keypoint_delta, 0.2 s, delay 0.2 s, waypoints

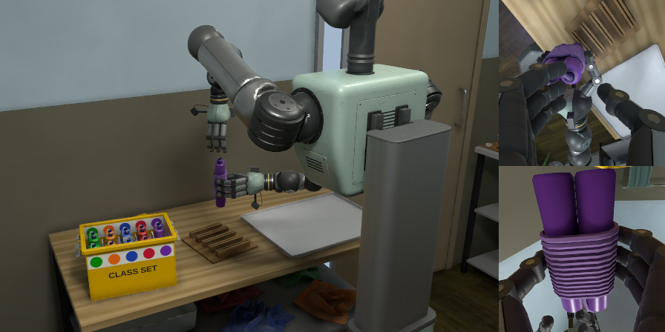R -99 674 1666, -100 1 1, -1 0 -100, 67, tips 0 -44 145, 23 41 146, 0 41 146, -23 41 146. L -102 553 1702, 0 100 -4, 18 4 98, 33, tips 0 27 145, 23 -25 147, 0 -25 146, -23 -25 147. Base. Camera 963, 0 35 94, 100 1 0

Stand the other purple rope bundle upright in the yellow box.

R500500500500499486500500515t500531493i500480497m500481497r500482497 L499500500502499504500499494t500491500i500500500m500485501r500484501 B501500500
